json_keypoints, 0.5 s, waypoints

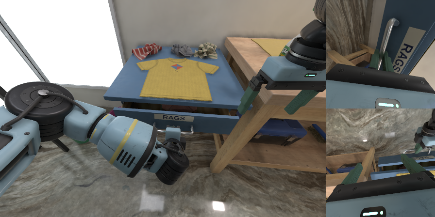R 466 -257 242, 0 0 -100, 0 100 0, 110. L 553 -40 22, 86 -8 -50, 50 -4 86, 12. Base. Head 0 45. Camera 245 0 464, 71 0 -71, 0 -100 0
{"right": {"points": [466.3, -256.8, 362.4, 466.3, -321.7, 242.4, 466.3, -191.7, 242.5]}, "left": {"points": [449.9, -29.6, 82.6, 561.0, -40.4, 35.8, 545.0, -38.9, 8.4]}, "base": [0.0, 0.0, 0.000], "head": [0.000, 0.786]}

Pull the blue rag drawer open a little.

{"right": {"points": [466.0, -256.7, 362.6, 466.0, -321.7, 242.6, 466.0, -191.7, 242.7]}, "left": {"points": [403.4, -24.8, 82.9, 511.4, -35.4, 30.8, 501.3, -34.6, 13.5]}, "base": [-0.1, 0.1, 0.000], "head": [0.001, 0.786]}
